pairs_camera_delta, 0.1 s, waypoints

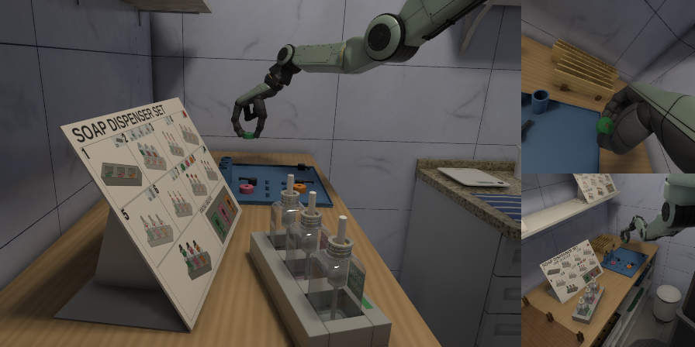R -37 -134 1197, -4 96 28, -92 -14 36, 33, tips 20 30 148, 31 83 149, 8 82 150, -13 52 68. Base. Camera 341, 4 -96 -28

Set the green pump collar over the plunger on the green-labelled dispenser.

position x=+0 y=-9 z=-3 rotation rx=-0.1 ry=+0.0 rz=-0.1 grip=-15 thumb thumb_x=+0 thumb_y=+5 thumb_z=-1 index index_x=-1 index_y=-1 index_z=-1 middle middle_x=+0 middle_y=-4 middle_z=-1 ring ring_x=+0 ring_y=+0 ring_z=+0 | base forward=+0 left=+0 turn_left=+0.1
